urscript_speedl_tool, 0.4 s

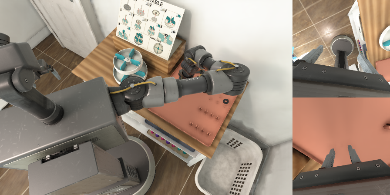R 180 950 549, 0 100 0, 38 0 -92, 42. L -531 691 455, 0 100 0, 94 0 35, 110. Base. Camera 1003, -5 89 45, 100 6 0

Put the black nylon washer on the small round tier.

speedl(in_tool([0.176, 0.155, -0.024, 0.02, 0.00, -0.36]), a=5) # right
rq_move(158) # right
speedl(in_tool([0.000, 0.000, 0.000, 0.00, 0.00, 0.00]), a=5) # left
rq_move(0) # left
set_base([0.000, 0.000, 0.000])
